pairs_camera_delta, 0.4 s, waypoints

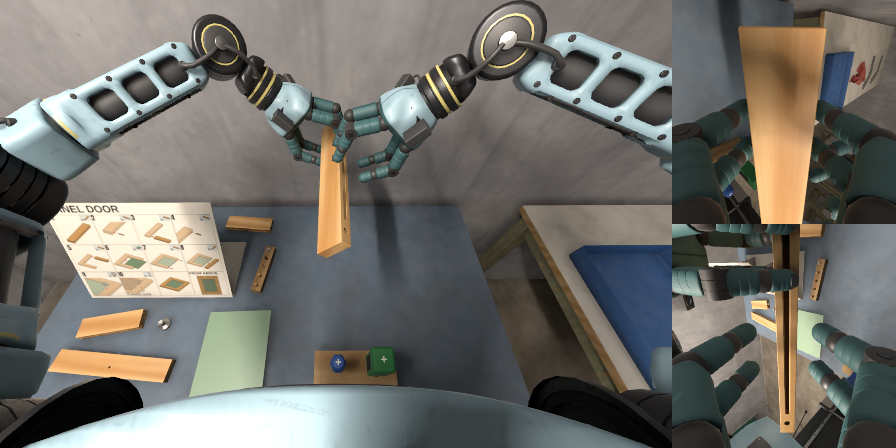R 28 -108 396, -70 40 58, 71 40 58, 44, tips 19 -30 131, 19 30 131, -19 30 131, -19 -30 131. L -8 -151 464, 70 41 58, 71 -40 -58, 42, tips 19 27 130, 19 -31 131, -19 -31 131, -19 27 131. Base. Head 0 55. Camera 723, 0 -57 -82

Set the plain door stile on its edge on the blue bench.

R: position x=-23 y=+14 z=+20 rotation rx=+0.5 ry=-0.6 rz=-0.2 grip=-13 thumb thumb_x=+0 thumb_y=+7 thumb_z=+0 index index_x=+0 index_y=-6 index_z=+0 middle middle_x=+0 middle_y=-6 middle_z=+0 ring ring_x=+0 ring_y=+6 ring_z=+0 | L: position x=+0 y=+0 z=-1 rotation rx=-0.2 ry=+0.0 rz=+0.0 grip=-15 thumb thumb_x=+0 thumb_y=-28 thumb_z=-11 index index_x=+0 index_y=+45 index_z=-21 middle middle_x=+0 middle_y=+45 middle_z=-22 ring ring_x=+0 ring_y=-42 ring_z=-22 | base forward=+0 left=+0 turn_left=+0.0 | head pan=+0.2 tilt=+0.0
